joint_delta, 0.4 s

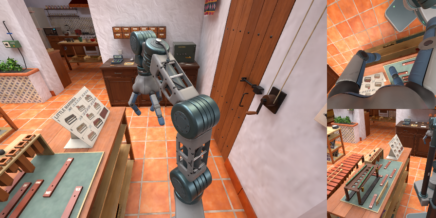R joints 30 -38 -2 70 0 112 -82, 477 -47 404, 0 0 -100, 0 100 0, 42, tips 0 -16 158, 126 0 136, 0 45 158, -126 0 136. Torso joints 588. Base. Head -28 35. Camera 17 121 738, 73 -38 -57, -46 -89 0

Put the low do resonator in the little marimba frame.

R498500501499499500503501t500500500i500500500m500501500r500500500 B543504613
